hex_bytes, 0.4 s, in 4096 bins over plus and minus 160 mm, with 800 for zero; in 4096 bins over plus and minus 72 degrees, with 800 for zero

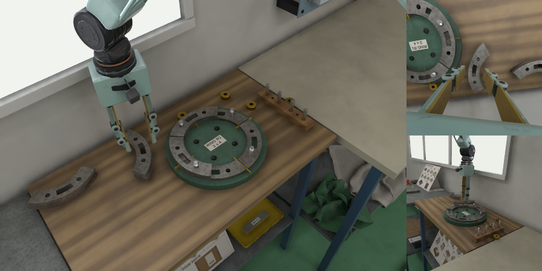R -207 684 612, 2 100 -1, -93 1 -38, 58. Base. Camera 1585, -4 74 67, 100 5 0

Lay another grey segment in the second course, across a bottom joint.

7E88208957F97FE809AB9800800800
